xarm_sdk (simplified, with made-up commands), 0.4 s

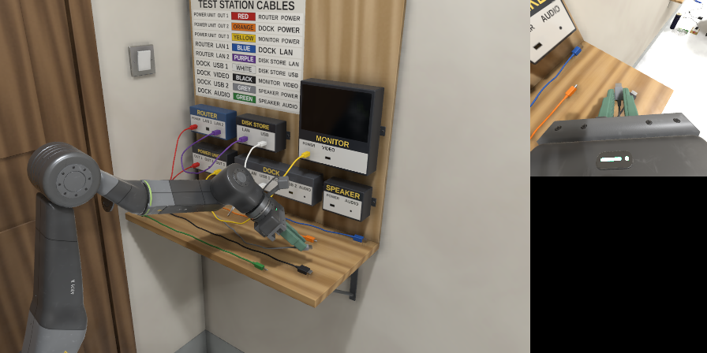R 603 -238 867, 46 -55 -70, -77 -64 0, 15. Base. Camera -201 -777 1426, 72 58 -37, 63 -78 0
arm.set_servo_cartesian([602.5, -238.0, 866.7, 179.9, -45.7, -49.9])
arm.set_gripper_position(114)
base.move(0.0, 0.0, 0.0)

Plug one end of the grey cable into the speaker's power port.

arm.set_servo_cartesian([603.9, -228.3, 897.0, 179.6, -45.4, -32.8])
arm.set_gripper_position(0)
base.move(-0.1, 0.0, 0.0)
